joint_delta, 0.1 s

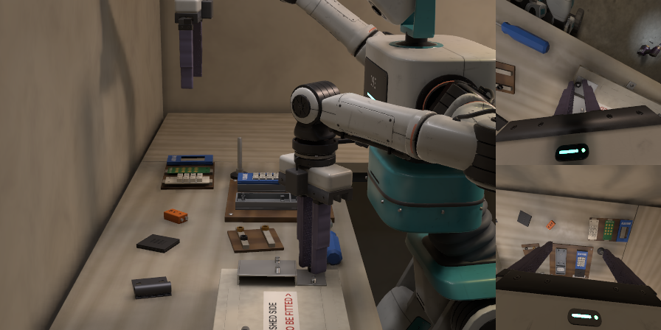R joints 131 23 -110 69 -55 102 -130, 500 -160 268, 0 0 -100, -13 -99 0, 128. L joints 124 84 -115 134 -81 94 -101, 306 333 55, 0 0 -100, -50 87 0, 21. Torso joints 302. Base. Camera 471 1493 560, -5 -96 -28, -100 5 0

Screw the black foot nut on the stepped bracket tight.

R500500500501500499500500 L549498447500502493778500 B500500500
